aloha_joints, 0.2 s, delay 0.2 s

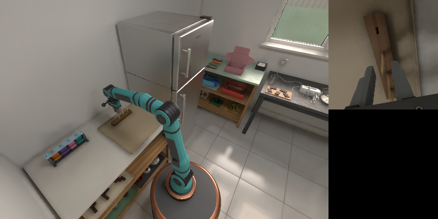R joints -16 10 93 -3 77 89, 735 178 917, 2 -5 -100, 95 30 1, 26. Base. Camera -299 444 1835, 59 -45 -67, -60 -80 0
[-0.275, 0.173, 1.615, -0.053, 1.343, 1.555, 0.23, 0.000, 0.000, 0.000]

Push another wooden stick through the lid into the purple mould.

[-0.278, 0.172, 1.616, -0.062, 1.342, 1.560, 0.04, 0.000, 0.000, 0.000]
